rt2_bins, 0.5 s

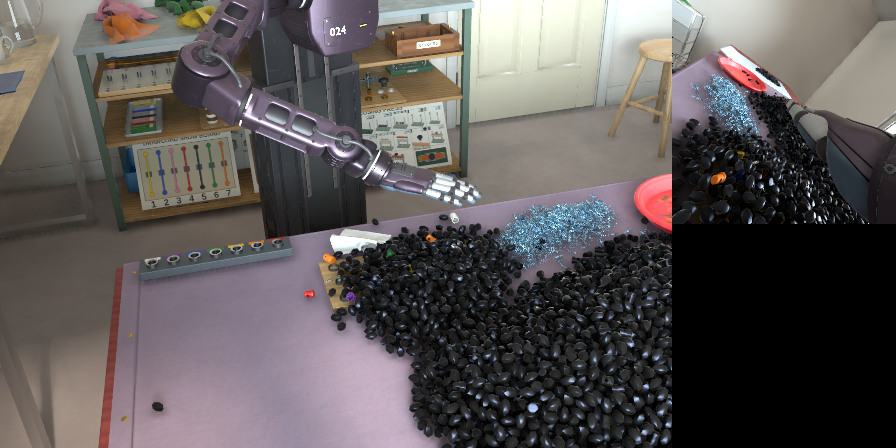R 515 -91 116, 19 30 -94, 68 65 34, 25, tips 46 87 62, 22 121 82, 4 129 86, -15 122 81, -33 104 70. Base. Camera 1402 -781 733, -76 42 -49, 52 85 -7

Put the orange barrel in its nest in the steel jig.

0 117 105 136 111 148 65 177 128 128 128 128 128 128 128 128 128 128 128 128 128 128 128 128 128 128
